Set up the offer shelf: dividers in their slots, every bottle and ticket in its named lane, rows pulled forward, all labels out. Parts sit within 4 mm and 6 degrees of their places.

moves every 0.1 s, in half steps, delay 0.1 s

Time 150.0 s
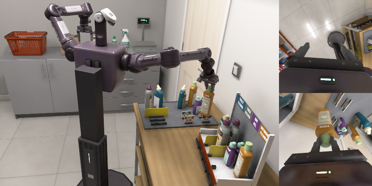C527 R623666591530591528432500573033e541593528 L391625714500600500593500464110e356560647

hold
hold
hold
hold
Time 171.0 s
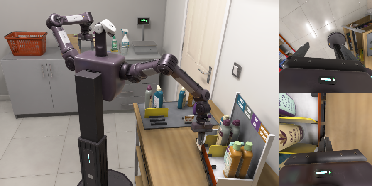C527 R598720513501597474400499493003e539602531 L392642715500600500593500464110e357575648

R506502465500514498500
R502500482500508498500
hold
hold
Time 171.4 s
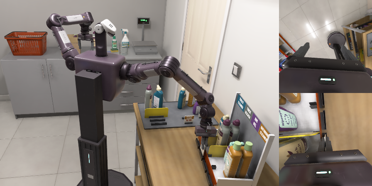C527 R600720506499597474400500503003e541605531 L392642715500600500593500464110e357575649

hold
hold
R498502498
R498506498
R498508498
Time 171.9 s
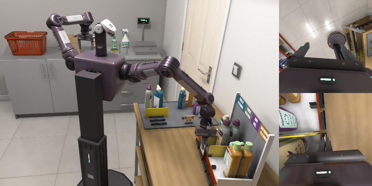C527 R600721507499597474400500503003e542606531 L392642715500600500593500464110e357575649

R498510498
R498510500
R498510500
R496510498
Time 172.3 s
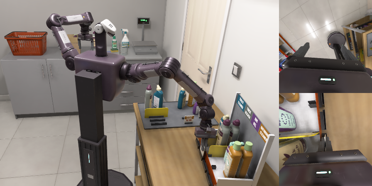C527 R600723506499597474400500503003e543607531 L392642715500600500593500464110e357575649

R496510498
R496508500
R496508500
R496510498
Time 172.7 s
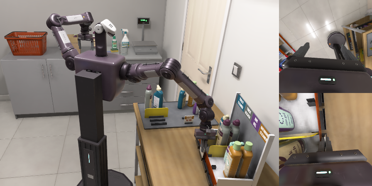C527 R600726506499597474400500503003e543608531 L392642715500600500593500464110e357575649

R498510498
R498510498
R496510498
R496506498
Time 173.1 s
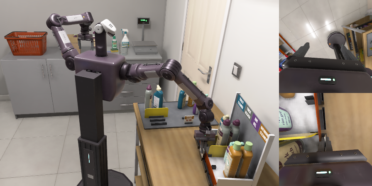C527 R600728506499597474400500503003e544610531 L392642715500600500593500464110e357575649

hold
R498506500
hold
hold
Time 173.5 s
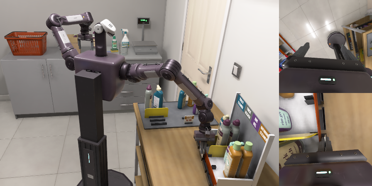C527 R599728506500597474400501503003e544610531 L392642715500600500593500464110e357575649

R500500498500500500500
hold
R498500498
hold
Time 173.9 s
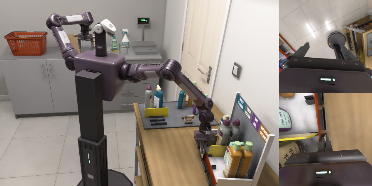C527 R600728506500597474400501503003e544610531 L392642715500600500593500464110e357575648

R498498498
hold
hold
hold
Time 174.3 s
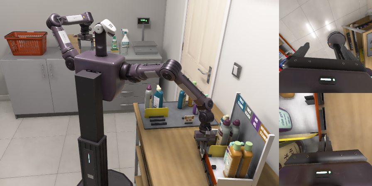C527 R600728506500597474400500503003e544610531 L392642715500600500593500464110e357575648

hold
R498498500500500500510
hold
hold
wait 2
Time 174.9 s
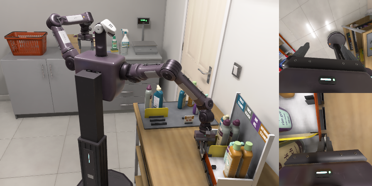C527 R600728506499597474400500503005e544610531 L392642715500600500593500464110e357575649

hold
R496494498
R494484499
R496470500
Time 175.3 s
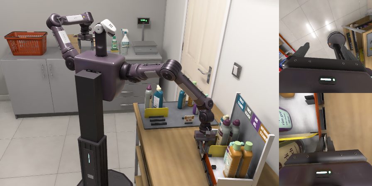C527 R600728506500597474400500503013e544610531 L392642715500600500593500464110e357575649

R496454500
R496450502502498500500
R493456509506496499500
R488472523510490499500
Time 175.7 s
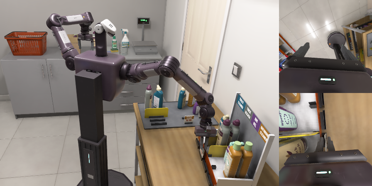C527 R600721507500597474400500503013e541605531 L392642715500600500593500464110e357575649

R482488540512482501500
R476496557514474503500
R471498569514468503500
R468500576512466503500
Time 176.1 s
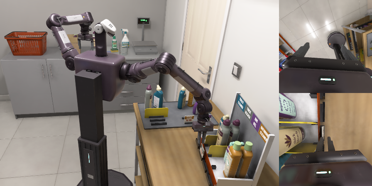C527 R596716516502599483401500489013e535600529 L392642715500600500593500464110e357575649

R468500580512466503500
R468498580510466503500
R468498580510464503500
R466500578511464505500
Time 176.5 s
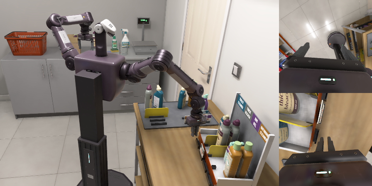C527 R590716533503600493407500464013e531596529 L392642715500600500593500464110e357575649

R466498578509466505500
R468496580509466505500e502498502
R466498580509464505500e506502503
R466498580507464505500e513502509
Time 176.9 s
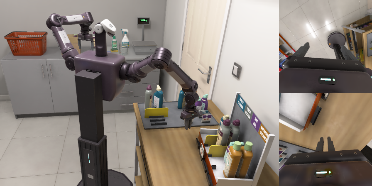C527 R583716551500600500420500440013e531595530 L392642715500600500593500464110e357575648

R466496580507466507500
R464496580507466507500
R464498578505464508500
R466498578505464508500
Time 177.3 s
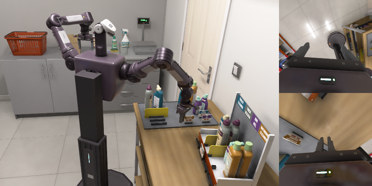C527 R576715569495600504439500421013e534595532 L392642715500600500593500464110e357575648

R466496578505466508500
R464496576505466508500
R464496578505464508500
R464494578503464508500
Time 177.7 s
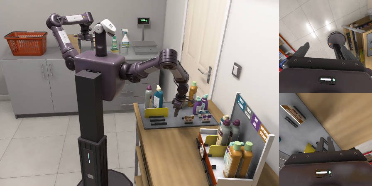C527 R568715586488599505463500407013e541597537 L392642715500600500593500464110e357575648

R464494576501464510500
R466494576501466510500
R466494578501466508500
R467494572501468508500
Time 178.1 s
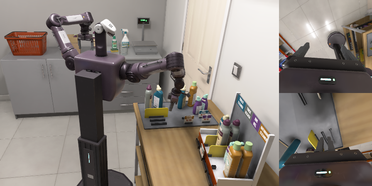C527 R561714604480598502489499401013e552604544 L392642715500600500593500464110e357575648

R472496561501472508500
R478496544501478506500
R485496528500486504500
R489496513500492502500
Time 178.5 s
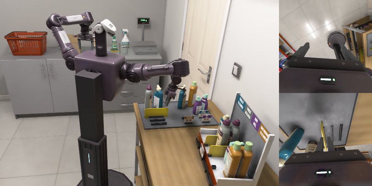C527 R555713618475597497511500401013e562616552 L392642715500600500593500464110e356575648

R494498503
hold
hold
hold
